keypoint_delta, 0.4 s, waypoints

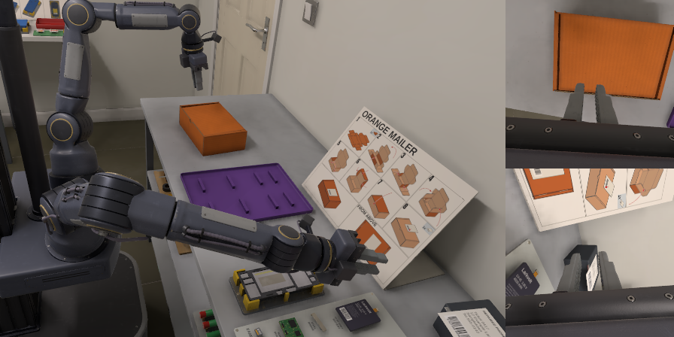R 331 578 580, 95 26 19, 26 -97 5, 23. L -122 518 1281, 16 98 8, 47 0 -88, 15. Base. Camera 1479, 7 54 84, 99 -12 0

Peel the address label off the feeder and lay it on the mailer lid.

R500500500 L500500500 B500402500
